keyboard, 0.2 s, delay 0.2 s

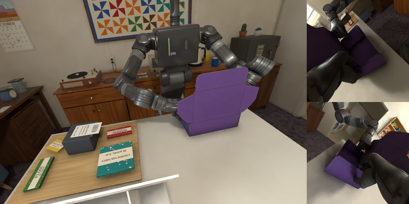R 110 396 527, 42 91 -1, 90 -41 13, 8, tips 15 31 123, 16 64 124, 7 45 63, -10 43 56, -22 42 51. L 328 400 567, 2 100 -7, 98 0 22, 0, tips 16 -37 124, 17 -55 125, 7 -45 62, -10 -43 56, -22 -41 51. Base. Camera 458, -5 49 87, 99 10 0

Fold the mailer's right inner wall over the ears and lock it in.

R> d1 f7 x8
